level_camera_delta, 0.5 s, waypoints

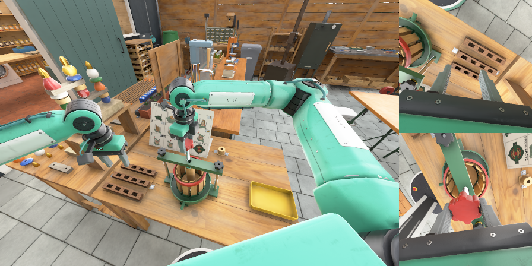R -48 376 350, 1 100 0, 43 0 91, 50. L -295 405 285, 0 100 1, -100 0 -4, 51. Base. Camera 699, 0 67 74, 100 0 0

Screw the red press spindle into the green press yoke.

R506511497500491500489 L500499500500500500500 B500500500
